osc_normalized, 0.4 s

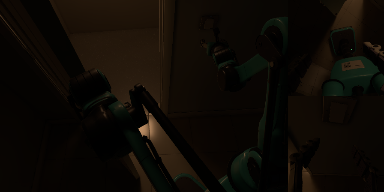R 495 -606 1179, 52 -66 -54, -78 -62 1, 78. L 426 66 1384, 0 0 -100, 0 -100 0, 116. Camera 184 135 1990, 38 -32 -87, -73 -68 -7

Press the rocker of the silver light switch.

[-0.002, 0.002, -0.001, 0.005, -0.007, 0.001, -0.30, -0.003, 0.002, 0.001, 0.000, 0.000, 0.000, -1.00]
